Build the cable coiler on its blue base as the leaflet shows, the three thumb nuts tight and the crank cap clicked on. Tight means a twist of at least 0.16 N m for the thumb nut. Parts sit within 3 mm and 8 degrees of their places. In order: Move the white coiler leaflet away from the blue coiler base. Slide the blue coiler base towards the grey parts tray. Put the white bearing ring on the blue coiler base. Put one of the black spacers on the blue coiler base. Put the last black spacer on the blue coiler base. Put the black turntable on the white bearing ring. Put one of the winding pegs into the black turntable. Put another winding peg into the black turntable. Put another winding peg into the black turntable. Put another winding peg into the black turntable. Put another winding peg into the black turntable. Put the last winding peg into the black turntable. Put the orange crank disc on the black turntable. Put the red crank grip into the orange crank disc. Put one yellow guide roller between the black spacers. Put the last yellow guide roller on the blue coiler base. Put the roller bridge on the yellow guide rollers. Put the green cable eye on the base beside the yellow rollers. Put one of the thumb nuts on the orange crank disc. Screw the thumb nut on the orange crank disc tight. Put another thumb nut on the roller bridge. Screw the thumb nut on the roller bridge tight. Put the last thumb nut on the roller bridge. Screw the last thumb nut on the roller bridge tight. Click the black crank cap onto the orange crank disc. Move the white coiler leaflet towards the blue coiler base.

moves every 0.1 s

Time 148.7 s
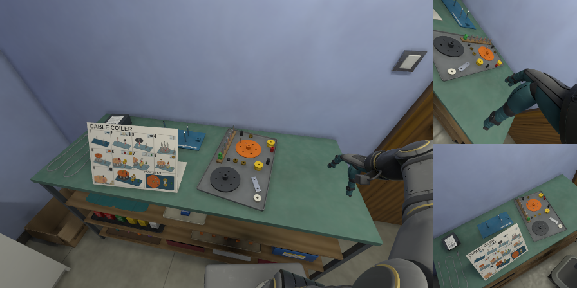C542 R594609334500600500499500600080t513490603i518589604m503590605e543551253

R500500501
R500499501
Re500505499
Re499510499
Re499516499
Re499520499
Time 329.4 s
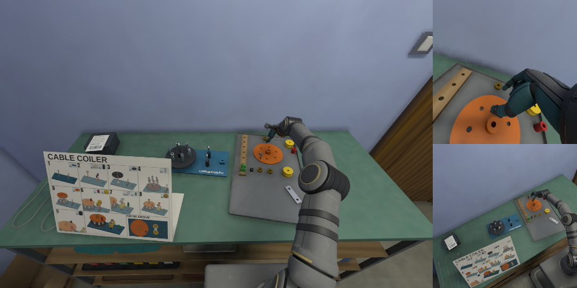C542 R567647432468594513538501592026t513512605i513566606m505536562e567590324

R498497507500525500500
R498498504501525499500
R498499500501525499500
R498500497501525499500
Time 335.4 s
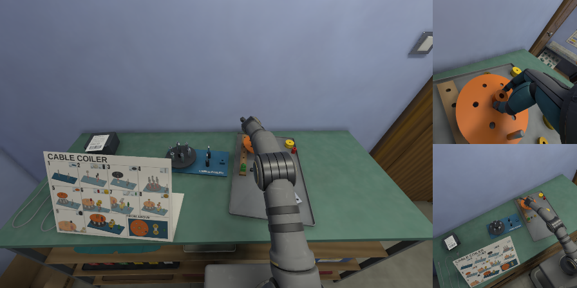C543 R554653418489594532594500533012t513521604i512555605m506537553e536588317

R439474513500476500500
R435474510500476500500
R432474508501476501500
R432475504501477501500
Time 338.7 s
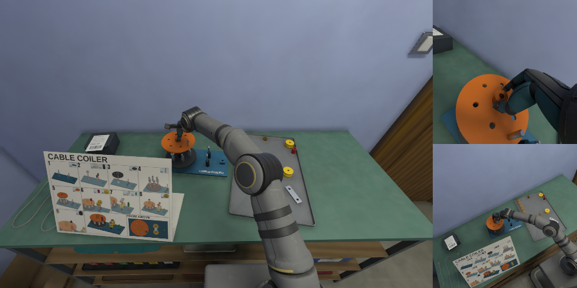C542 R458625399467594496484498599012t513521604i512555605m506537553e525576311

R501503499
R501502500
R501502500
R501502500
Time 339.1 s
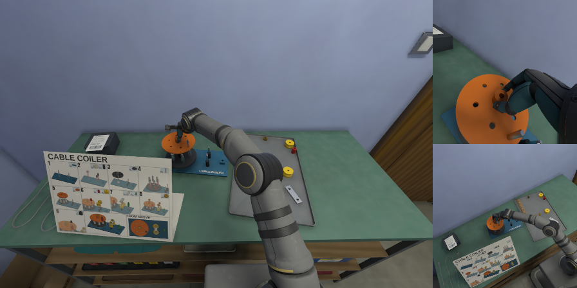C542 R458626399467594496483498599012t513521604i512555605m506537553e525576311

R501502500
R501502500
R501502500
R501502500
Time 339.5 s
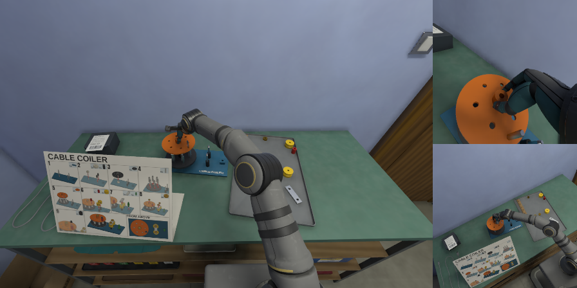C542 R458627399467594496484498599012t513521604i512555605m506537553e525576311

R501503500
R501504500
R501505500
R501505499
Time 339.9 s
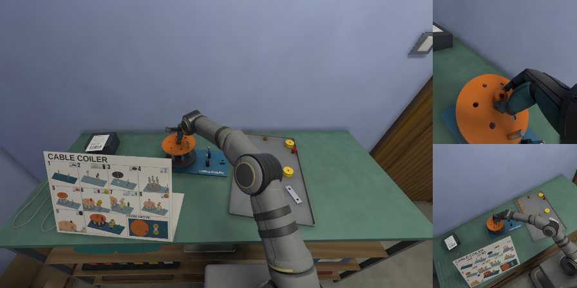C542 R458629399467594496483498599012t513521604i512555605m506537553e525576312

R501506499
R501506500
R501506500
R501506500
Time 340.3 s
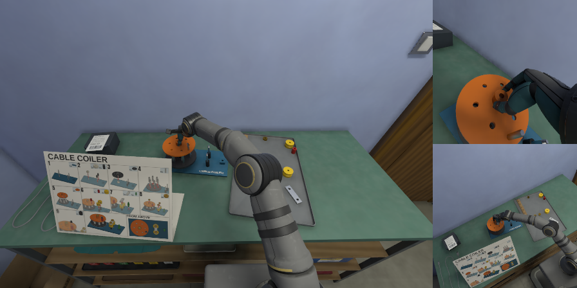C542 R458631399467594496483498599012t513521604i512555606m506537553e525577312

R501506500
R501506500
R501506500
R501505500
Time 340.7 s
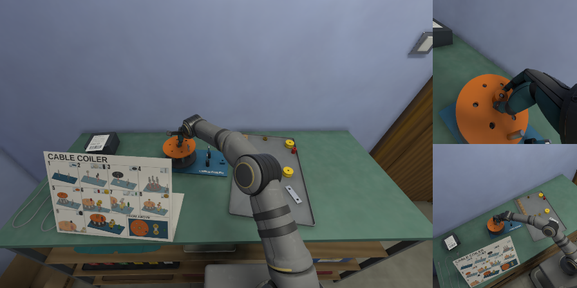C542 R458633399467594496484498599012t513521604i512555606m506537553e525577312

R501504499
R501504499
R501503499
R501503500
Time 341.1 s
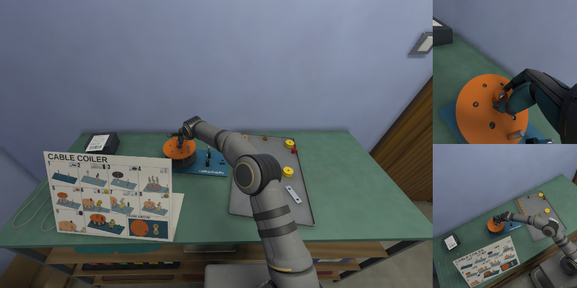C542 R458635399467594496484498599012t513521604i512555606m506537553e525578312

R501503500
R501504500
R501504500
hold
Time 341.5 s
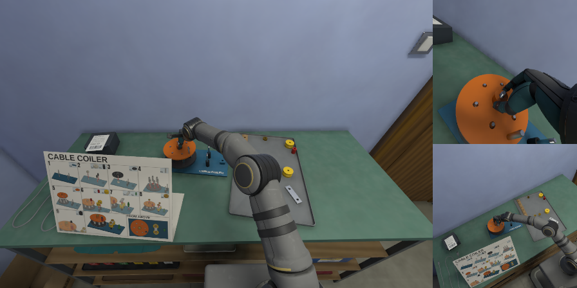C542 R458636399467594496484498599012t513521604i512555606m506537553e525578312

hold
hold
R501500500500498500500
R501499500500497500500
R501499500500495500500
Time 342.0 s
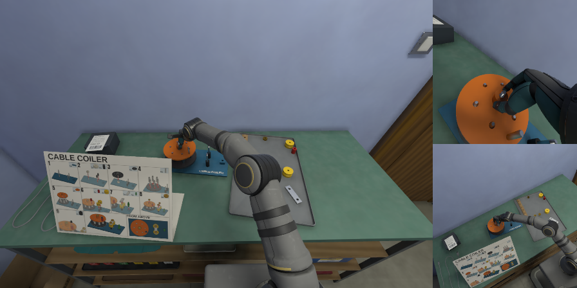C542 R458637399467594496482498598012t513521604i512555606m506537553e525578313

R501499500500495500500t499512498i502487496m500500499
hold
hold
hold
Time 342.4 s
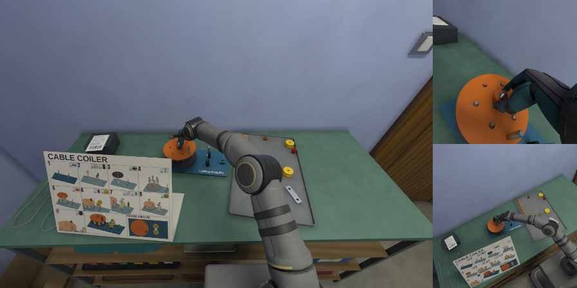C542 R458636399467594494478498598012t513521605i512555605m506537553e526579314

R501500500
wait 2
Rt500506498i501493498
Rt499500500i500499500
Rt500499500i500501500
Rt500498500i500502500
Rt500498500i500502500
Rt500497500i500503500
Rt500493500i500508500m500499504
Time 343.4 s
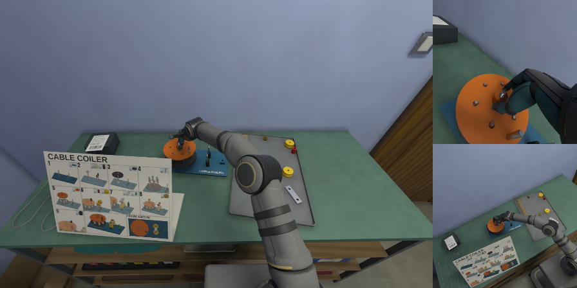C542 R458637399467594494478498597017t513518605i512558606m506537552e526580314

Rt500495500m500499506
Rm500499506
Rm500500505
Rm500500504
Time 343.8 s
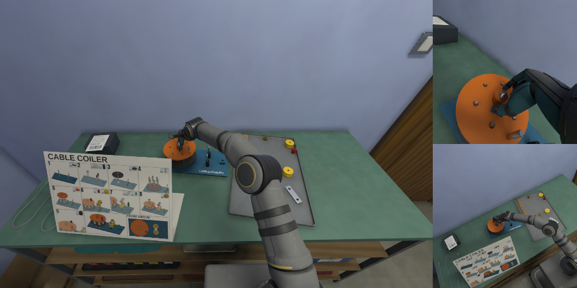C542 R458637399467594494478498597024t513514605i512565606m506536559e526580314

hold
hold
hold
R501496500m499500501
R501490500
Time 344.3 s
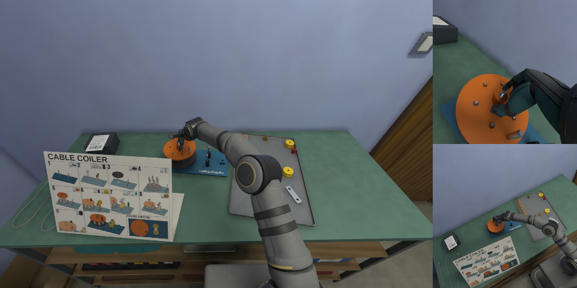C542 R458636399467594494478498597025t513513605i512565606m505536562e526580314

R502482500500501501500
R504473500500504501500
R515471503500509500500
R533474507500514500500
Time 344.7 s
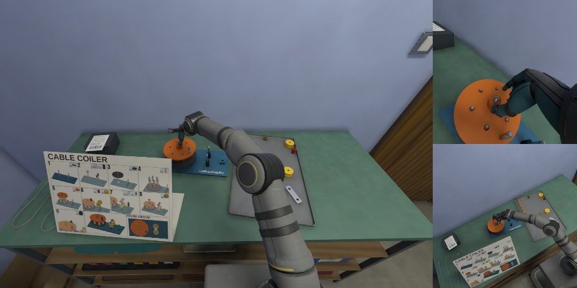C542 R460629400466594496483498599025t513513605i512565606m505536562e526577312

R552482511500517500500
R565490513500517500500
R572496513500516500500
R575499512499514500500
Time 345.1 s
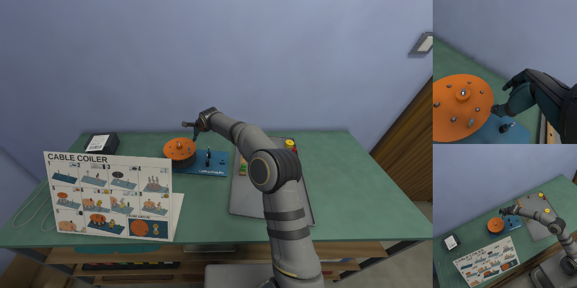C542 R476626404466594502499498600025t513513605i512565606m505536562e532570309

R576502511499513500500
R576504511499512500500
R576506510500511500500
R576506509500510500500e531496496
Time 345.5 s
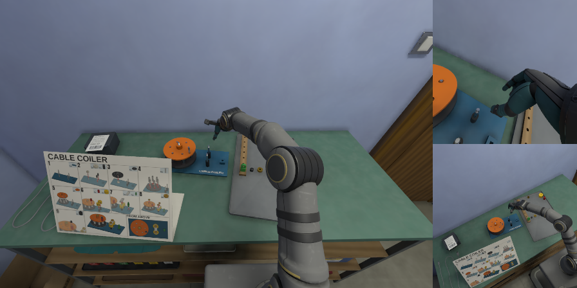C542 R499627407466594506512499599025t513513605i512565606m505536562e540566307

R576507507500510500500e532498496
R576508506500510500500
R575509505500510500500
R575509505499510500500
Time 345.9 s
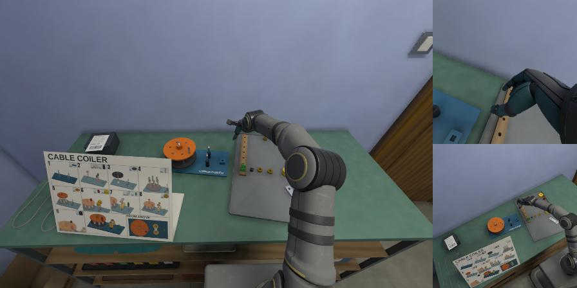C542 R526634420467594509523498597025t513513605i512565606m505536562e552570316

R575510504499510500500
R576510503499510500500
R576511502500510500500
R575511501500510500500
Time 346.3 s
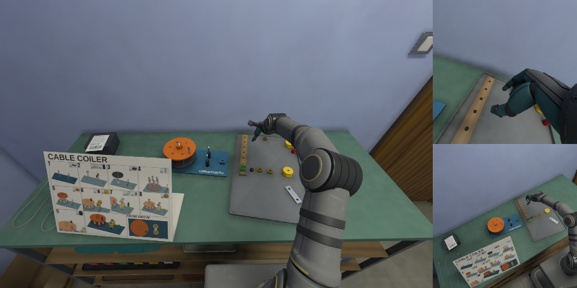C542 R549637422468594512533499594025t513513605i512565606m505536562e560572315

R575512500500510500500
R575513499500511500500
R575514498500511500500
R575515497500512500500
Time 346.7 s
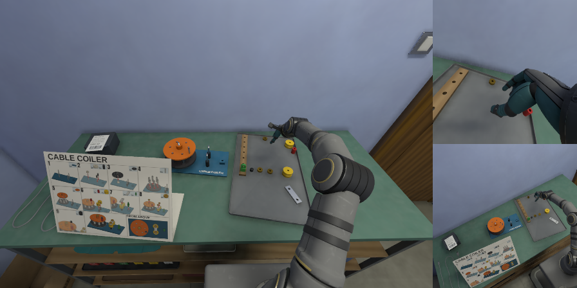C542 R572641422469594515544500590025t513513605i512565606m505536562e568576315

R574515496500513500500
R574517494500514500500
R568518494500515500500
R559519493500517500500
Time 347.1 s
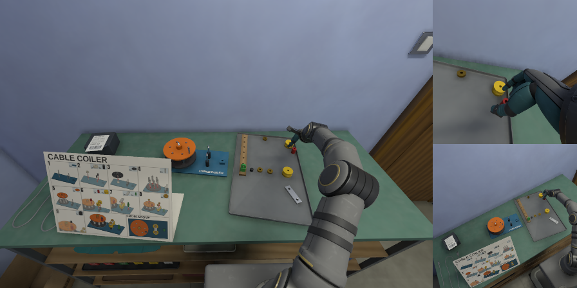C542 R595646421471594520556500583025t513513605i512565606m505536562e574582316

R544517495500516500500
R527513496500513500500
R514509498500508499500
hold
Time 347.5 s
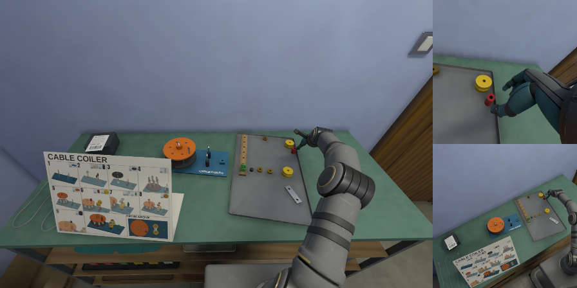C542 R604651420474594523567500574025t513513605i512565606m505536562e575585317

R501502500500502499500
hold
hold
hold
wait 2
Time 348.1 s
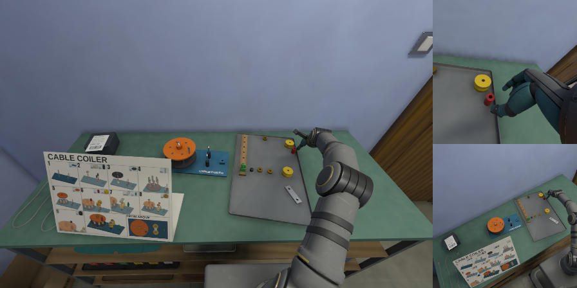C542 R604651420475594523568500574025t513513605i512565606m505536562e575585317

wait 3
R499502502t500503499i500497499
R497505504t501507499i501493499m500500499
R495510508t500502500i500498500m500501500
R494515511t500506499i500495499m500500499
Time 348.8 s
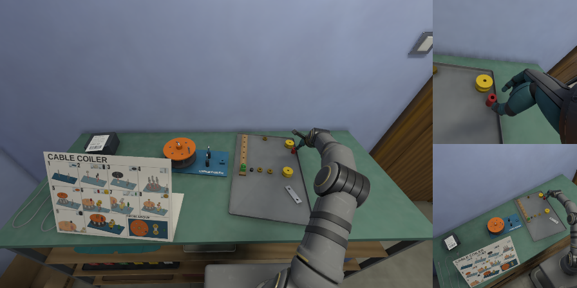C542 R603652421475594523568500574018t513518604i513561605m505536562e574587318

R494520511500500501500t500499500i500501500m500500501
R496522509t500499500
R497519506
R498515503500500500500
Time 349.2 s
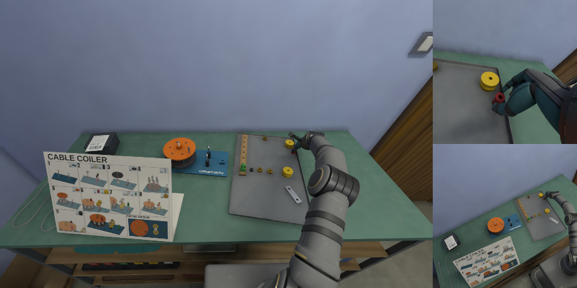C542 R602659424474594523568500574019t513517604i513562605m505536563e573592321

R499509501
hold
hold
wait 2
Rt500505500i500496500
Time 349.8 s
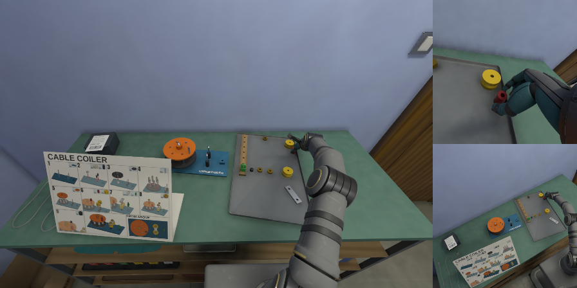C542 R601661424474594523568500574019t513517604i513562605m505536563e573594322

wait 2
Rt500504500i500496500
Rt500503500
Rt500503500i500497500
Rt500503500i500496500
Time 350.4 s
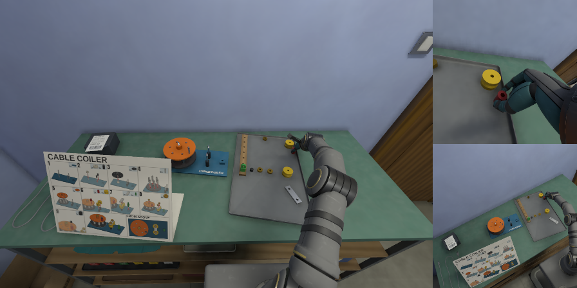C542 R601661424474594523568500574010t513524604i513556605m505536563e573594322

Rt500503500
Rt500504500i500496500
Rt500501500i500499500
Rt500505498i500495498m500500499
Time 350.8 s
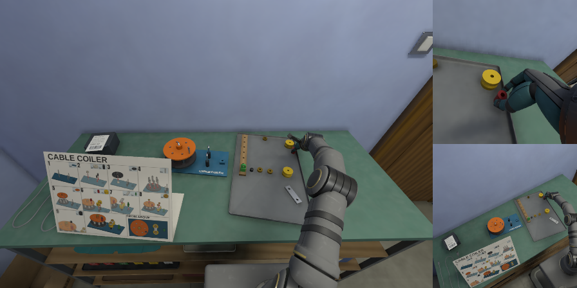C542 R601661424474594523568500574007t513525605i513554606m505536563e573594322

Rt500509497i501491497m500500497
R500497500t500510497i501490497
R500492500m500500497
R495484500500499500500m500500497
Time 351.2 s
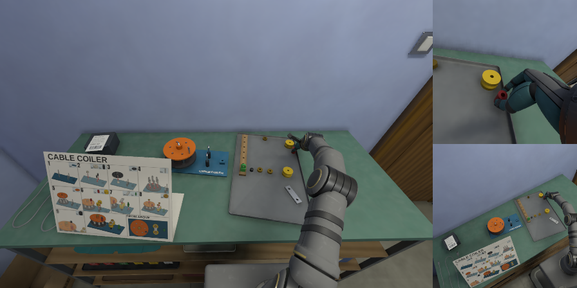C542 R601660424474594523568500574006t513526604i513553605m505536560e573593322

R485476501500496500500e500485494
R471471501500493500500t501510497m500500497
R456469500500492500500
R443470500500492500500
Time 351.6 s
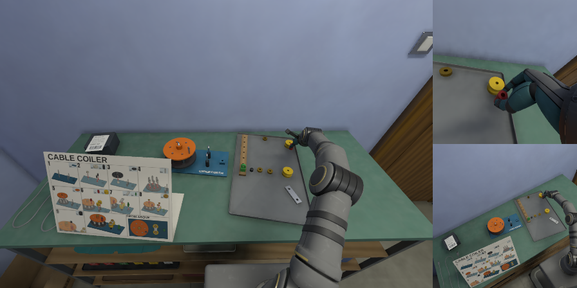C542 R595653425473594522564500577005t513526604i513553605m505536556e572587320

R436472499500493500500m500500498
R433474497499494500500
R432476496499494500500
R432477494499495500500m500501498
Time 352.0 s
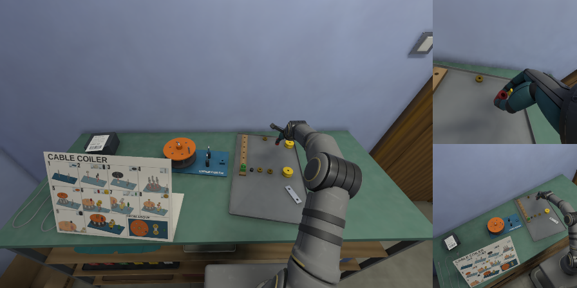C542 R577645424472594520559500581005t513527604i513553605m505536555e564577318

R432478493500495500500
R432478492500495500500
R432479492500495501500
R432480491500495501500
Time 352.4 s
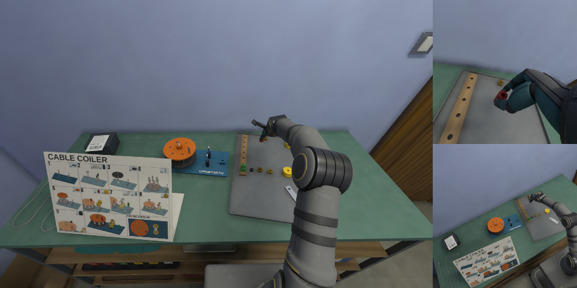C542 R553638421471594518554500584006t513527604i513553605m505537553e554569315

R431481490500496501500
R431481489500496500500
R431482488499496500500
R431483487499495500500
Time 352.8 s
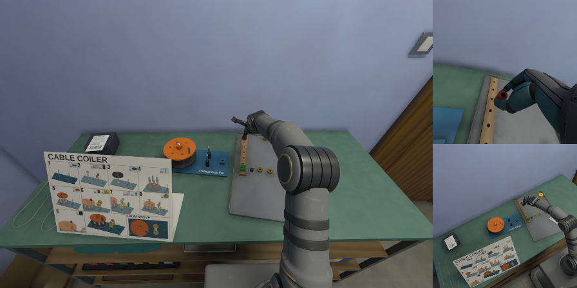C542 R532632417470594517550500587006t513527604i513553605m505537553e544564311

R432484486499495500500e477493491
R431485485500495500500e478494491
R432486483500495500500
R431488482500495500500
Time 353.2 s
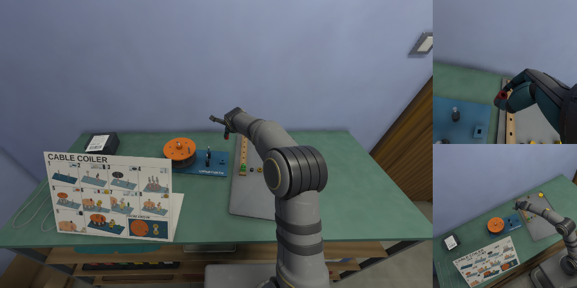C542 R510627412469594515545500589006t513527604i513553605m505537553e537562308

R432489482500495500500
R432491481500494501500
R432494480500494501500
R436498479500493500500
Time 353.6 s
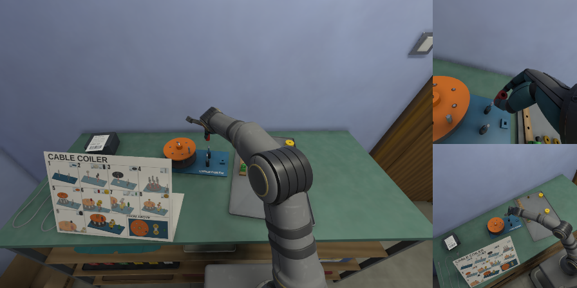C542 R488620397468594514541501591006t513527604i513553605m505537553e528558296

R442501480500493500500
R454505484500493500500
R469508488500494501500
R482508493500495500500
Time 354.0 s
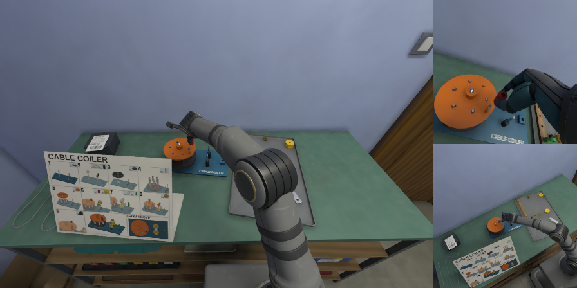C542 R473621392468594512535501594006t513527604i513553605m505537553e522559296

hold
R497502499500498500500
R500500500
hold
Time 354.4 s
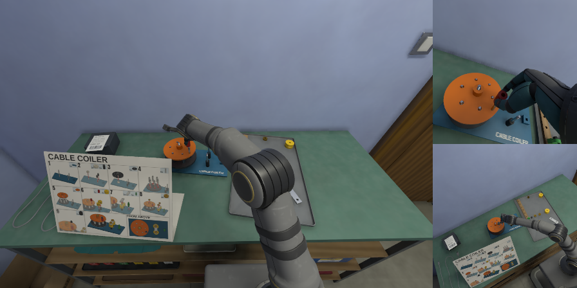C542 R470623390467594510532500595006t513527604i513553605m505537553e521560296

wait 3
R502499500
hold
hold
R502499500
hold
hold
R501500500501500500500
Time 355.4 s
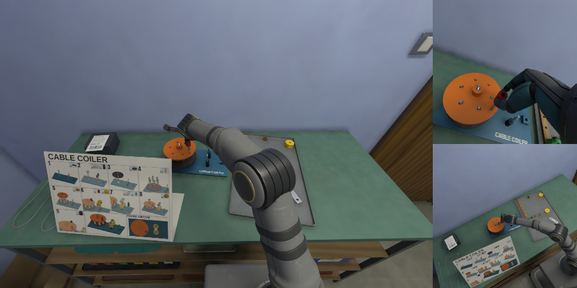C542 R470623390467594510532500595006t513527604i513553605m505537553e522560296

R500502499503500499500
R500503499504500498500
R500503499
R501503500
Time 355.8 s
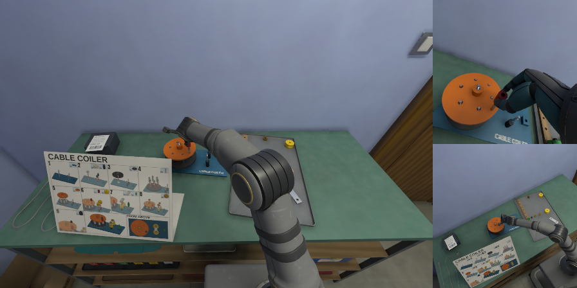C542 R470623390469594514531497595006t513527604i513553605m505537553e521559295

R501503500
R501503500
R501503500
R501503500
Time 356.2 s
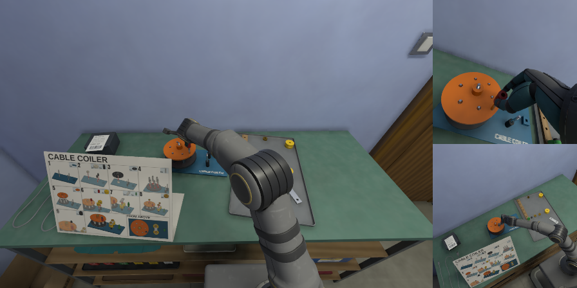C542 R470624390469594514531496595006t513527604i513553605m505537553e520559295

R501503500
R501503500
R501503500
R501503500
